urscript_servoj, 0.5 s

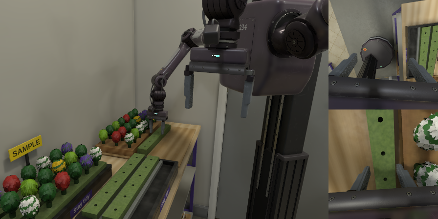R joints 40 92 -91 97 -36 0 37, 271 -503 64, 5 6 -100, 83 -56 0, 56. L joints 157 62 -135 137 -83 31 -159, 332 258 417, 0 0 -100, 72 -70 0, 110. Torso joints 836. Base. Camera 566 690 546, -26 -93 -28, -96 26 2
servoj([0.6983, 1.6085, -1.5839, 1.6954, -0.6361, -0.0061, 0.6469]) # right
rq_move(124) # right
servoj([2.7435, 1.0858, -2.3555, 2.3919, -1.4434, 0.5380, -2.7741]) # left
rq_move(0) # left
set_torso([0.836])
set_base([0.000, 0.000, 0.0000])

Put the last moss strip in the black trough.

servoj([0.6938, 1.5982, -1.5864, 1.6838, -0.6280, -0.0064, 0.6519]) # right
servoj([2.7429, 1.0849, -2.3553, 2.3917, -1.4429, 0.5381, -2.7737]) # left
